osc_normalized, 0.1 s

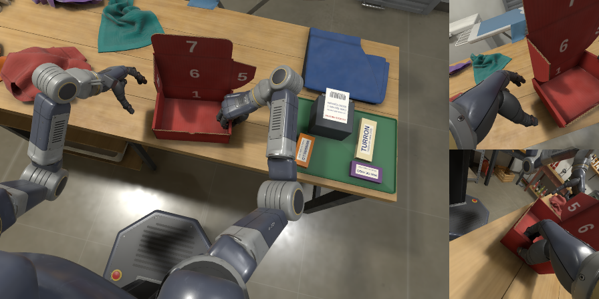R 524 -174 829, -4 10 -99, -35 93 11, 3, tips 18 40 123, 24 59 125, 6 56 124, -10 43 56, -22 42 51. L 510 113 906, -2 -37 -93, -100 -5 4, 88, tips 15 5 124, 24 -98 126, 6 -98 125, -10 -41 66, -22 -39 60. Base. Camera 165 -202 1610, 33 3 -95, 23 -97 5

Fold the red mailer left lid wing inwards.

[0.032, -0.027, 0.000, 0.002, 0.001, 0.035, 1.00, 0.000, 0.000, 0.000, 0.000, 0.000, 0.000, 0.000, 0.000, 0.000, 0.000, 0.000, 0.000, 0.000, 0.000, 0.000, 0.000, 0.000, 0.000, 0.000, 0.000, 0.000, -0.82, 0.000, 0.000, 0.000, 0.000, 0.000, 0.000, 0.000, 0.000, 0.000, 0.000, 0.000, 0.000, 0.000, 0.000, 0.000, 0.000, 0.000, 0.000]
